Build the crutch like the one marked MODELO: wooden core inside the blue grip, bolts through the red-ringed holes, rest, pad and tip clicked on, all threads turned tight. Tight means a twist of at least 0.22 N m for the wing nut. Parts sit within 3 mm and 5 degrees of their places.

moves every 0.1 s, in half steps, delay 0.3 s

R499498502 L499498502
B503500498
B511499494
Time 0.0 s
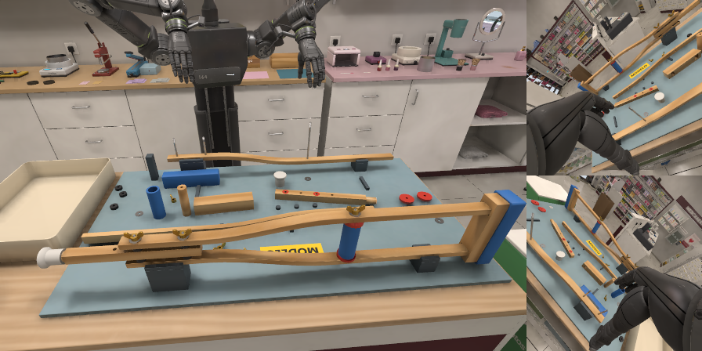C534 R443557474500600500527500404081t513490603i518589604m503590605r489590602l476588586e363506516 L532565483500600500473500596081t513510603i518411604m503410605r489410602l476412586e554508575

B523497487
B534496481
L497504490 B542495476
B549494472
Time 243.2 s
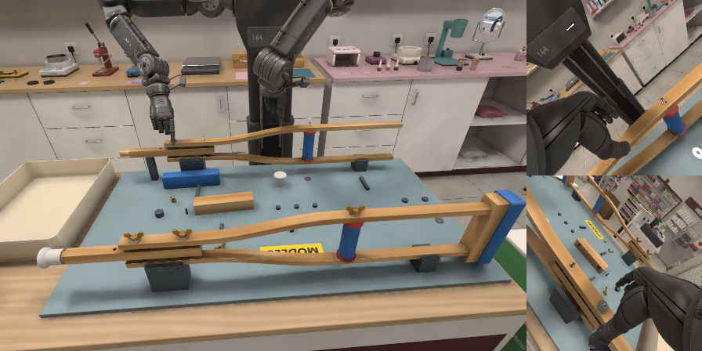C534 R430596449500600500533500406058t514491604i513587604m505537562r492534556l482533550e381512520 L512583455509599509498509400040t512487604i517434606m503434606r489433602l477432592e548495465

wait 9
R502496501t500502501i500499501
R502488482499504502500t500510501i500487502
R503480463499510502500t500516501i500482502
R503476444500522506500t500511501i500486501
R504480436499532508500i500490499
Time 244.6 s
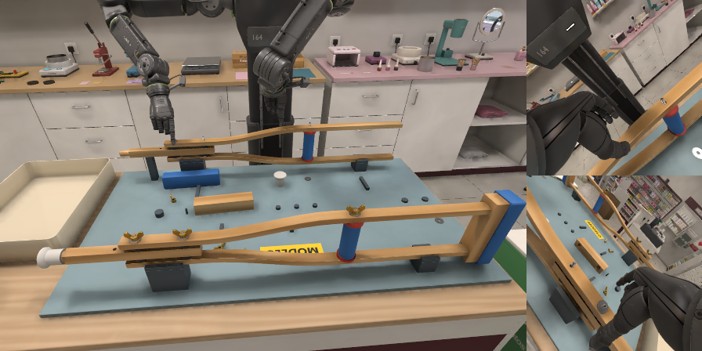C534 R430595449500600500533500406060t513490604i513588604m505537562r492534556l482533550e381512520 L512583455509599509498509400040t513487604i517434606m503434606r489433602l477432592e548495465

R506486438500540511500t500502499i500490500e518600473
R507492447498546512500t500502498i500489500e525596467
R505496457498548512500t500506499i500488500
R507498464498548512500t500509500i500494500
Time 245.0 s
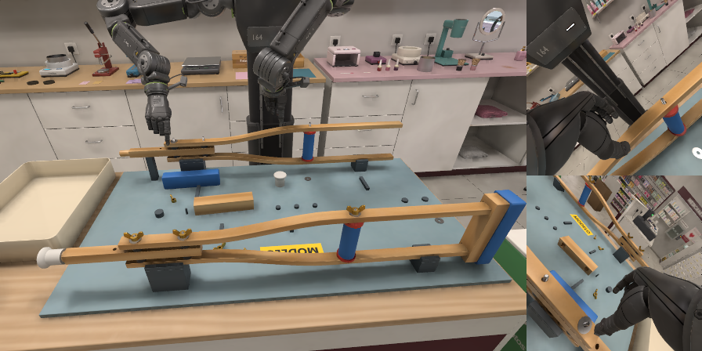C534 R430592440497600500521501402036t513504606i513569605m505537562r492534556l482533550e382521519 L512583455509599509498509400040t512487604i517434606m503434606r489433602l477432592e548495465

R505500468500548513500t500511500i500494500
R505506470500546513500t500511500i500496500
R505520474500544513500t500511500e542552449
R508534477498542512500t500505499i500493498e528504434
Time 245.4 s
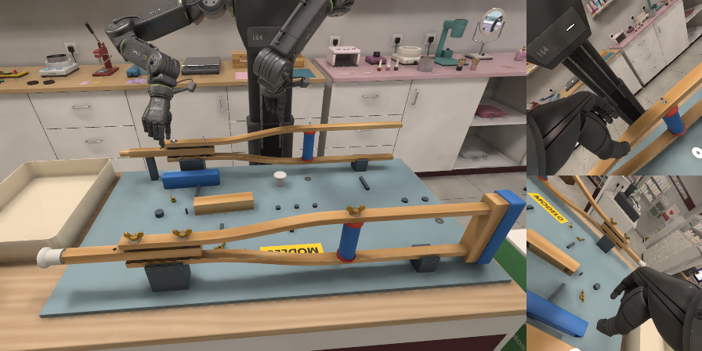C534 R430592432491600502493501400024t513511605i513558605m505537562r492534556l482533550e386536513 L512583455509599509498509400040t512487604i517434606m503434606r489433602l477432592e548495465

R507552481498542512500t502521493i504477491m500500498r500500498l500500499e523460413
R504568482498542512500t500504500i500501500m500500501r499500500l500500501e527436397
R500580483500544513500t501513496i502492497m500500499r500500499l500500499e543436388
R498586482500546513500t499493502i498511503m500500501r500500501l500500501e563452387
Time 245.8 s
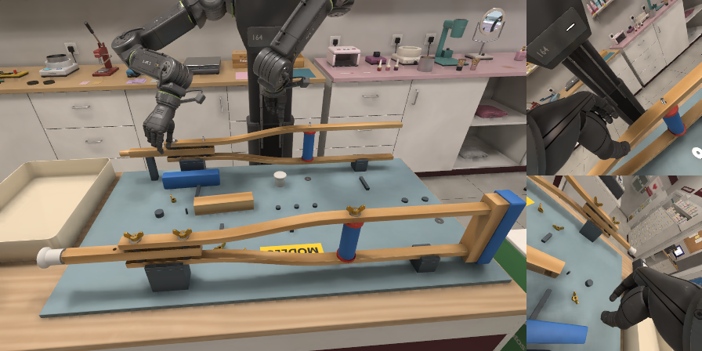C534 R431596427485599505468500405009t513522604i513550604m505537562r492534556l482533550e392545505 L512583455509599509498509400040t512487604i517434606m503434606r489433602l477432592e548495465

R496584482500546513500t499495502i498508503e574472397
R496578482500544513500i498509503e581494412
R499568485500536511500i499504501e576508432
R502554488499528508500t500499500e568514448
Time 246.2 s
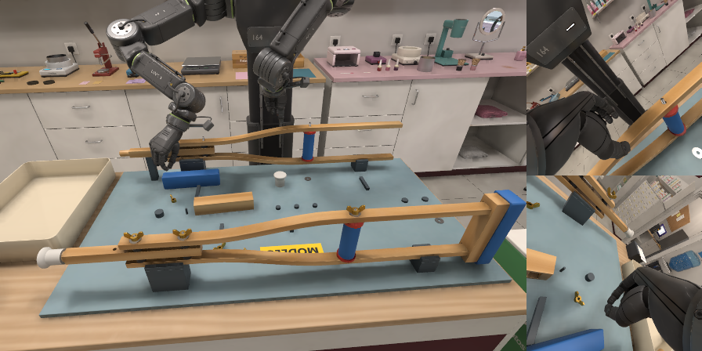C534 R431610424481598510444497417000t513530603i514547603m505537562r492534555l482533550e399535487 L512583455509599509498509400040t512487604i517434606m503434606r489433602l477432592e548495465

R502536494500520506500e548510467
R503518499e528504482
R501504503499504502500
hold
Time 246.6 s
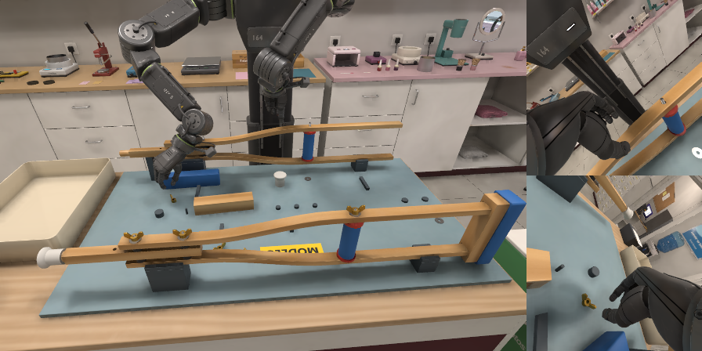C534 R430622421478596514428494430007t512525605i513553605m505537563r492534556l482533550e411535474 L512583455509599509498509400040t512487604i517434606m503434606r489433602l477432592e548495465

R501498503
hold
R502500501
R504512501e514502492
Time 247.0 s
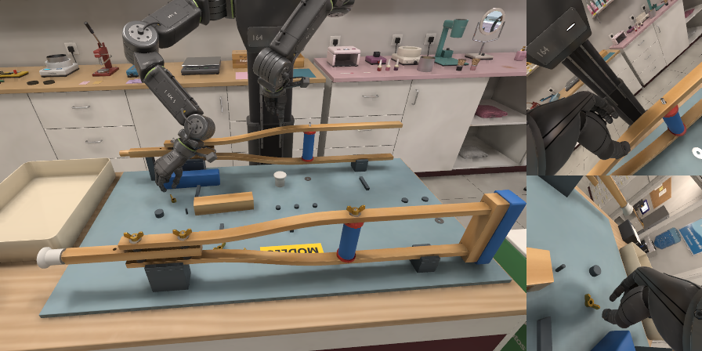C534 R430623421477596514426493433008t512525604i513553605m505537563r492534556l482533550e414535472 L512583455509599509498509400040t512487604i517434606m503434606r489433602l477432592e548495465

R506524502e522504487
R506530502e524508487
R504526501e520512492
R501522503e514514497
R501518503e511512498
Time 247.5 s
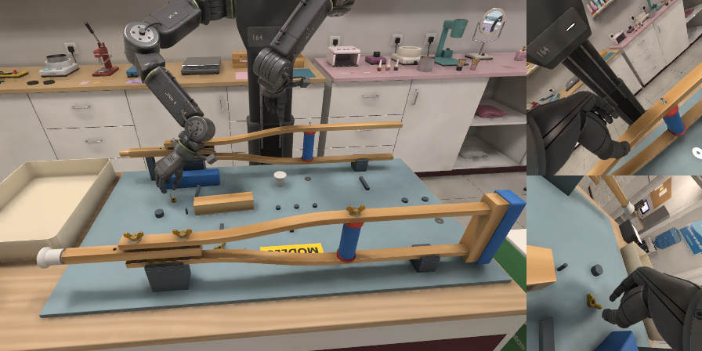C534 R430625421477596515426493433008t512525604i513553605m505537563r492534556l482533550e416536471 L512583455509599509498509400040t512487604i517434606m503434606r489433602l477432592e548495465

R503512503
hold
R501500503
Rt500503500i500497500
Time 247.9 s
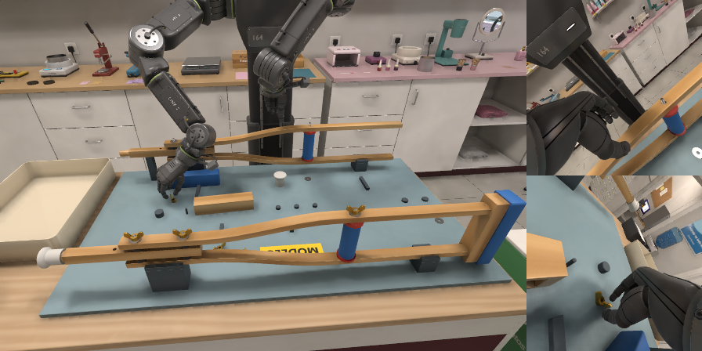C534 R431630420477596515426493433008t512525604i513553605m505537563r492534556l482533550e418538470 L512583455509599509498509400040t512487604i517434606m503434606r489433602l477432592e548495465

Rt500505500i501495500
Rt500505500i501495500
Rt500505500i501495500
Rt500504500i500495500
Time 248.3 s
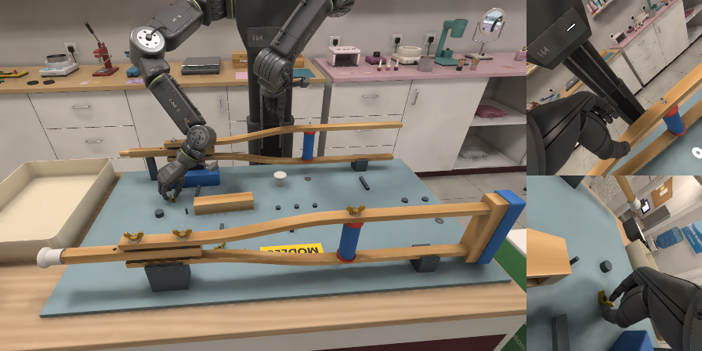C534 R431631420477596515426493433006t513526604i513552605m505537563r492534556l482533550e418538470 L512583455509599509498509400040t512487604i517434606m503434606r489433602l477432592e548495465

Rt500504500i500495500
Rt500505500i500495499
Rt500502499
Rt501507497i501493497m500500498r500500499l500500499
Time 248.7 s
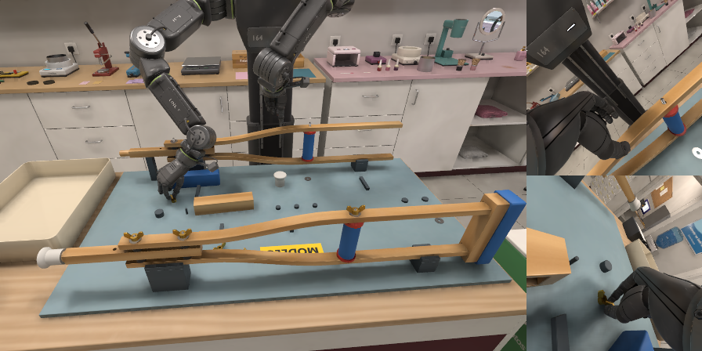C534 R431631420477596515426493433000t513532605i514546606m505537563r492534556l482533550e418538470 L512583455509599509498509400040t512487604i517434606m503434606r489433602l477432592e548495465

Rt501509496i502490496m500500497r500500497l501500498
hold
Rt501509497m500500497l501500498
Rr500500498l501500498
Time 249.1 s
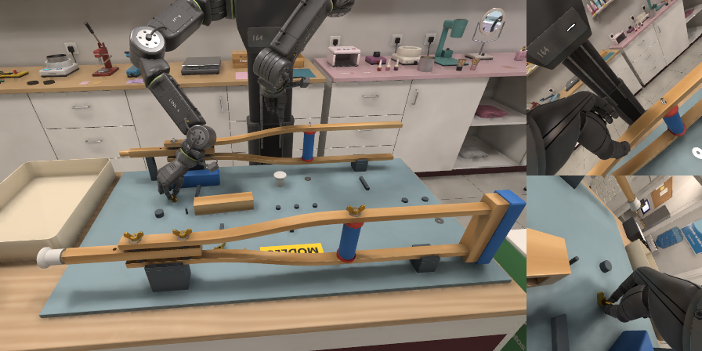C534 R431631420477596514426493433000t512532604i514544605m505537561r492534555l482533550e418538470 L512583455509599509498509400040t512487604i517434606m503434606r489433602l477432592e548495465

R501490503m500500497r500500498
R501478503r500500498l500500498
R501466503500496500500
R502460505500494500500t502509497m500500498r500500498l500500498
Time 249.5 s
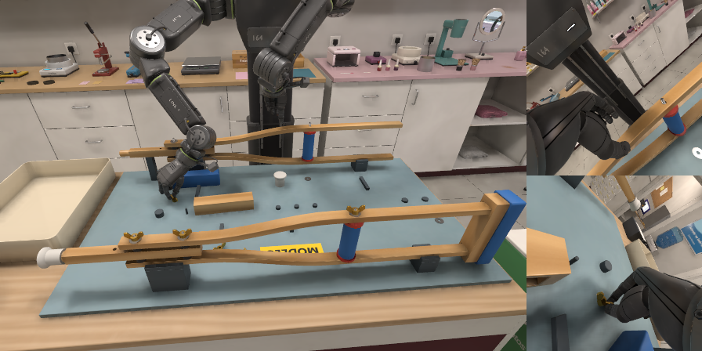C534 R431631420477596515426493433000t512533604i514544605m505537558r492534552l483533547e418538470 L512583455509599509498509400040t512487604i517434606m503434606r489433602l477432592e548495465

R502456507500488500500
R502452511500478500500
R501448515500468500500m500500498r500501498l500501499
R501440520500460500500e453452523
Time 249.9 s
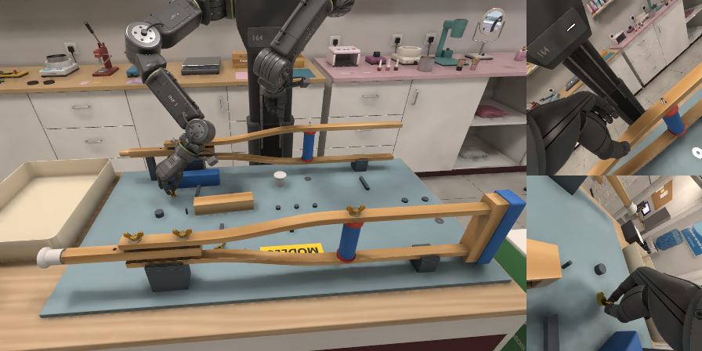C534 R431625421477596514428493431000t513533604i514544605m505537556r492533550l482533545e416535470 L512583455509599509498509400040t512487604i517434606m503434606r489433602l477432592e548495465

R501432522500456500500
R501428522500454500500
R501428522500452500500m500501499r499501499l500501499
R499428521500452500500
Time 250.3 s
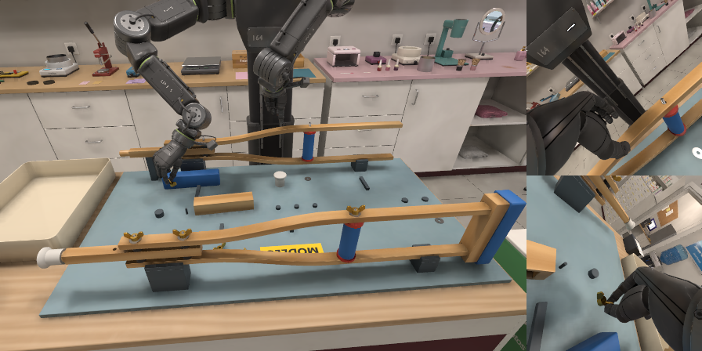C534 R430616423475596509442493419000t513533604i514544605m505537554r492534548l482534544e409529474 L512583455509599509498509400040t512487604i517434606m503434606r489433602l477432592e548495465

R501428522500452500500
R501428522500452500500
R500432523500452500500
R498440523500452500500
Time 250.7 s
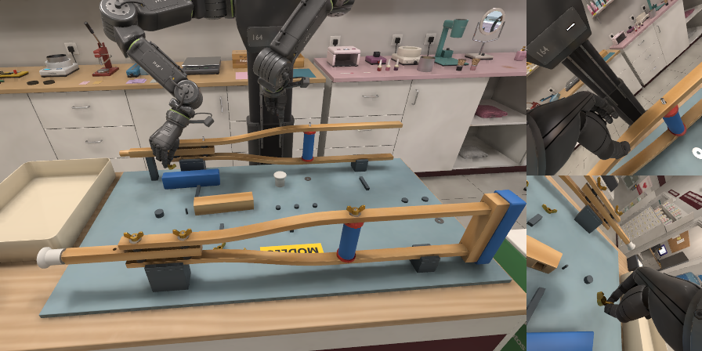C534 R430604426473596502467492406000t513533604i514544605m505538553r491535547l482535543e399521481 L512583455509599509498509400040t512487604i517434606m503434606r489433602l477432592e548495465

R497456525500454500500
R499476527500452500500e465504572
R498490529500452500500e468508571
R498496533500452500500
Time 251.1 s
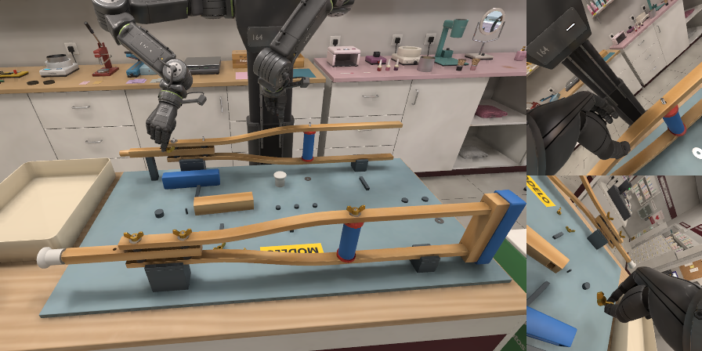C534 R430593429474596494495493400000t513533604i514544605m505538553r491535547l482535543e390516493 L512583455509599509498509400040t512487604i517434606m503434606r489433602l477432592e548495465

R496498535500452500500
R496498539501452498500
R496498545501454498500
R494498557501456498500
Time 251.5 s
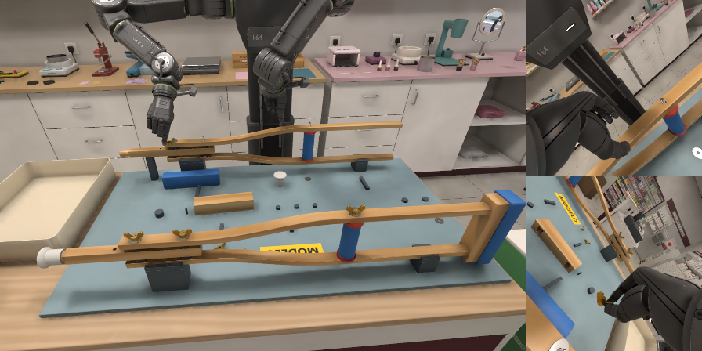C534 R429591433476596487523493403000t513533604i514544605m505538553r491535547l482535543e385516506 L512583455509599509498509400040t512487604i517434606m503434606r489433602l477432592e548495465

R494498564498462499500
R494498564498470499500
R497498550500482500500
R500500530500490500500
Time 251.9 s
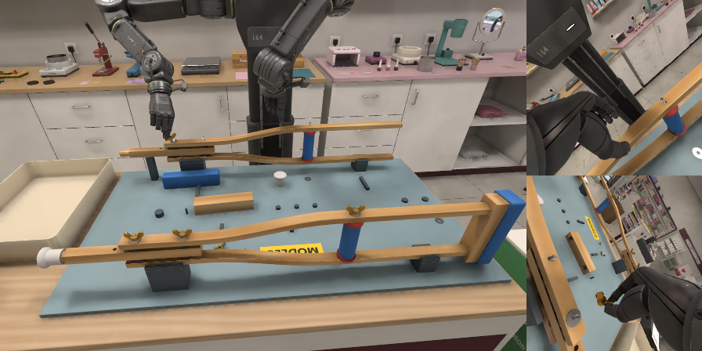C534 R429591441481596482548493413000t513533604i514544605m505538553r491535547l482535543e381516518 L512583455509599509498509400040t512487604i517434606m503434606r489433602l477432592e548495465

R502500513
L502500501
hold
hold
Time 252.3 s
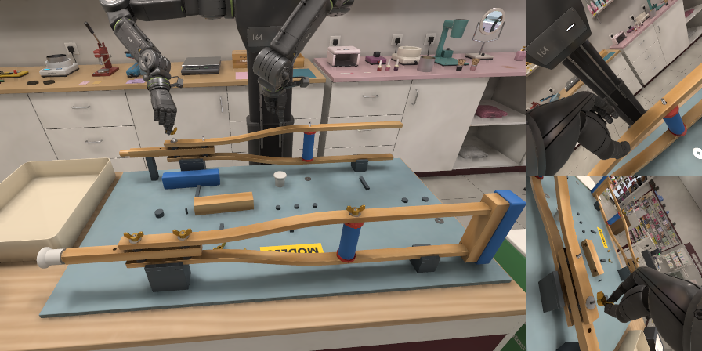C534 R428591449483596479558492419000t513533604i514544605m505538553r491535547l482535543e380516528 L512583455509599509498509400040t512487604i517434606m503434606r489433602l477432592e548496465

R503502503499500497500t503509497i501492497r500501500
R504506501495500496500
R503508499493500495500
R503508499493500495500
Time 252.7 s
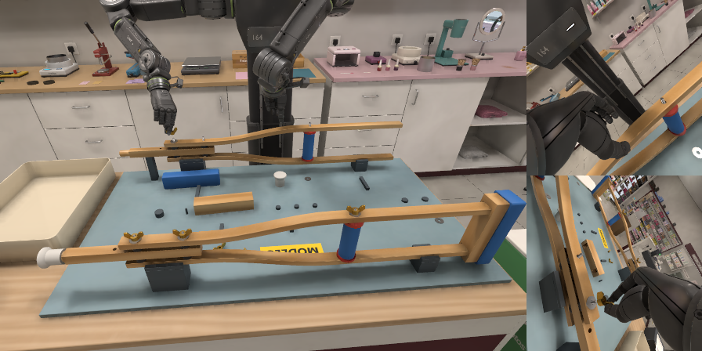C534 R428591449483596479558492419000t513533604i514544605m505538553r491535547l482535543e380516529 L512583455509599509498509400040t512487604i517434606m503434606r489433602l477432592e548496465

hold
hold
hold
hold
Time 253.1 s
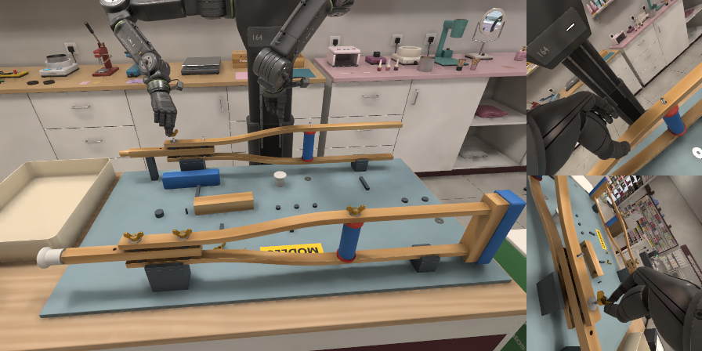C534 R428593448486596476558488419000t514533604i514544605m505538553r491536547l482535543e380517529 L512583455509599509498509400040t512487604i517434606m503434606r489433602l477432592e548496465

R501502503
R501506503
R502510501
R502510501
R501510503
R501510503
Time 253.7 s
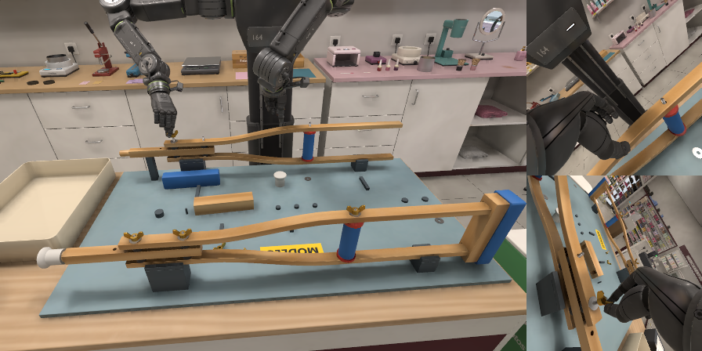C534 R428594448486596475558487419000t514533604i514544605m505538553r491536547l482535543e380517528 L512583455509599509498509400040t512487604i517434606m503434606r489433602l477432592e548496465

hold
R503504503
hold
hold
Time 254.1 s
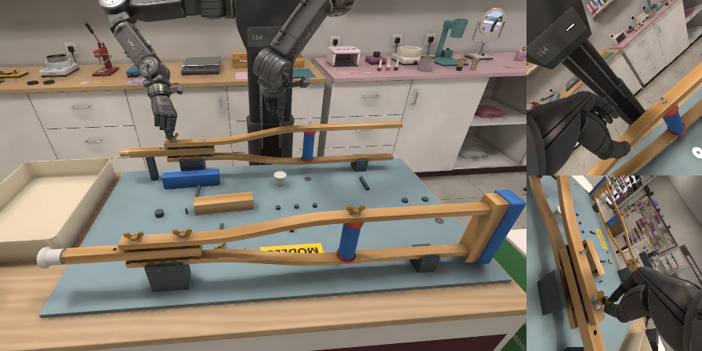C534 R428596448486596475558487419000t514533604i514544605m505538553r491536547l482535543e380517527 L512583455509599509498509400040t512487604i517434606m503434606r489433602l477432592e548496465

hold
Rt502507498i501494498
Rt500502499i500498499
Rt500499500i500501500
Rt500499500i500501500
Rt501498500i500502500
Rt501497500i500502500
Rt500494500i499507500m500500501r500499501l500500501
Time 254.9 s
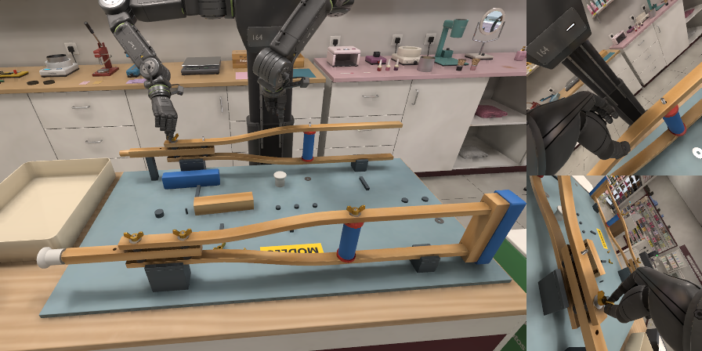C534 R428596448486596475558487419000t513532604i514545606m505538553r491536547l482535543e380517527 L512583455509599509498509400040t512487604i517434606m503434606r489433602l477432592e548496465

Rt500494500i499508500m500500502r500499504l500499503
Rt499496500m500499506r500499503
Rm500497505r500499506l501499504
R502496501m500499505l500500503
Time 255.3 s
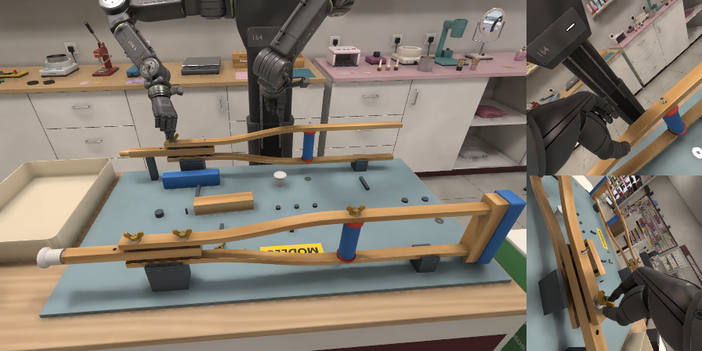C534 R428596448486596475558487419004t513527604i514550605m505538553r491535548l482535544e380517527 L512583455509599509498509400040t512487604i517434606m503434606r489433602l477432592e548496465

R502490501t500499500m500500504
R501482503r500500502l500500501
R501470503
R503462503m500500501
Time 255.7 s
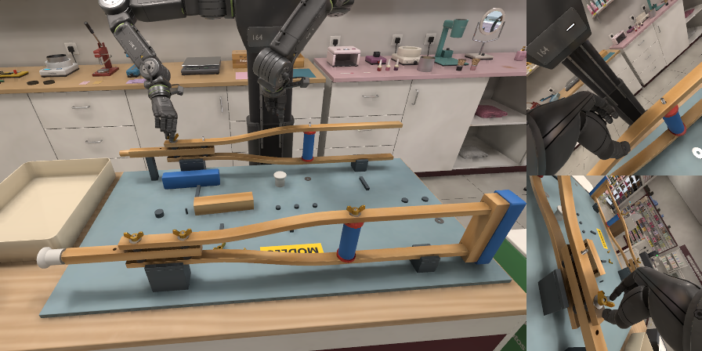C534 R428596448486596475558487419008t513525604i513555605m505536559r492534554l482534548e380517527 L512583455509599509498509400040t512487604i517434606m503434606r489433602l477432592e548496465

R503470503l500500501
hold
R501494503
Rl501499500
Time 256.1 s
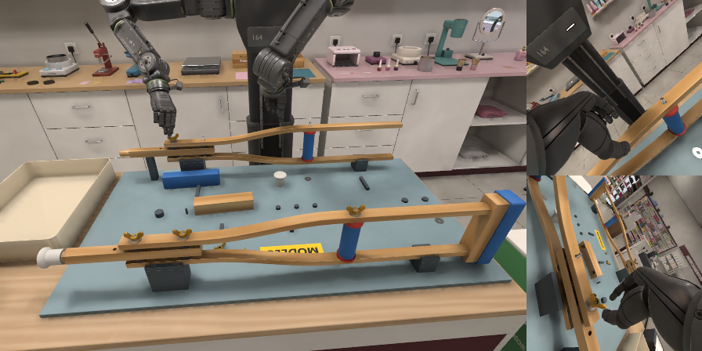C534 R428591448486596475558487419009t513524604i513555605m505536562r492534555l482534549e380516529 L512583455509599509498509400040t512487604i517434606m503434606r489433602l477432592e548496465

hold
Rl501499500
R503498503t500499500i500502500
Rt500492502i499510502
Rt500480502i499522501
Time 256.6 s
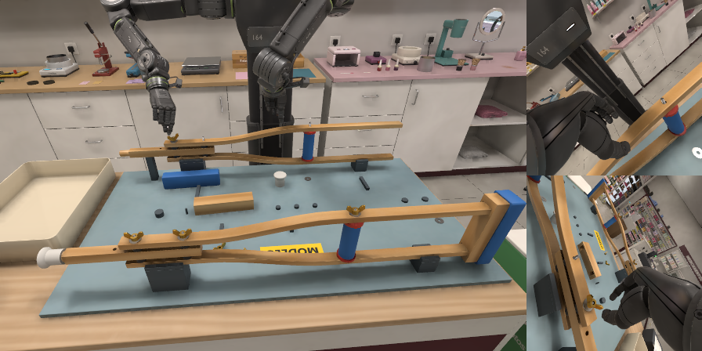C534 R428590448486596475558487419009t513524604i513555605m506536562r492534555l482533549e380516530 L512583455509599509498509400040t512487604i517434606m503434606r489433602l477432592e548496465

Rt500471500i500529499
Rt500473497i500524496
hold
hold
hold
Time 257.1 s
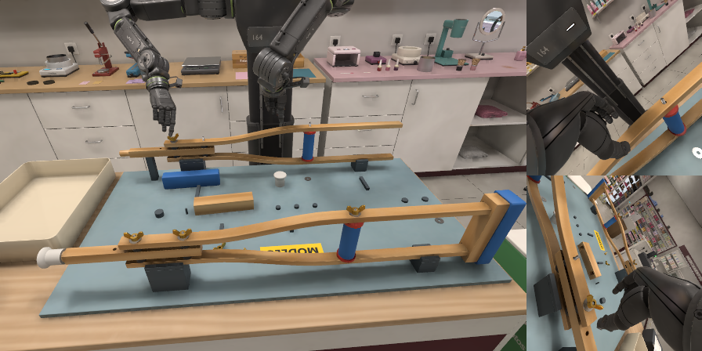C534 R428590448486596475558487419037t513506606i512576607m505536562r492534555l482533550e380516530 L512583455509599509498509400040t512487604i517434606m503434606r489433602l477432592e548496465

hold
hold
hold
hold
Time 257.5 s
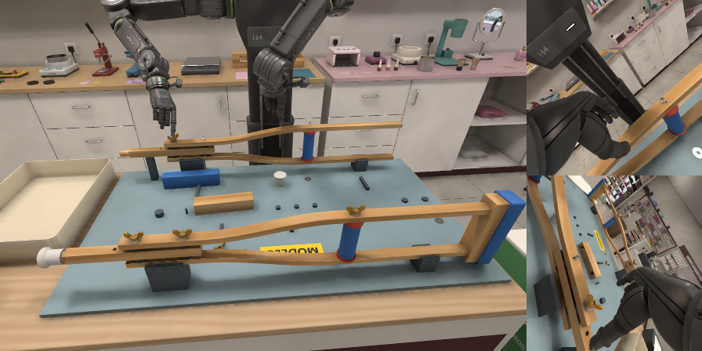C534 R428590448486596475558487419061t513489603i512589603m505536562r492534555l482533550e380516530 L512583455509599509498509400040t512487604i517434606m503434606r489433602l477432592e548496465

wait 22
Rt500509500i500490499 L503498499500492500500
Rt500513496i500482490 L503496497498484499500e521508495
Rt500515490i500483488 L506494496497472501500
Rt500513488i501489490 L508494496495464502500e556506493
Rt500512491i501491496 L508496496492458504500e569508493
Rt501511495i501497499 L508496496492454504500e579514495
Rt501505498i501496499 L507494498492452504500e580514497
